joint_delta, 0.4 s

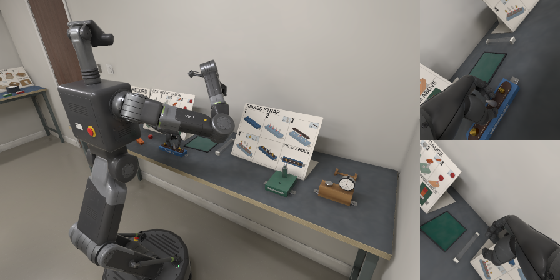R joints 56 47 -28 113 59 -97 26, 478 -252 303, 0 1 -100, 97 25 0, 24, tips 15 27 124, 24 66 125, 7 66 125, -10 40 66, -21 39 59. L joints 71 23 -107 117 25 -70 85, 354 -18 42, -1 0 -100, -90 43 1, 22, tips 15 -28 124, 24 -65 126, 6 -65 125, -10 -40 63, -21 -39 57. Torso joints 390. Base. Camera -498 -951 699, 70 55 -45, 58 -81 -7

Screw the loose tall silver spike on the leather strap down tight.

R502499499499500498500500t500500500m500500500r500500500l500500500 L393361602408515118835501t500500500i500500500m500500500r500500503l500500502 T498 B500500500
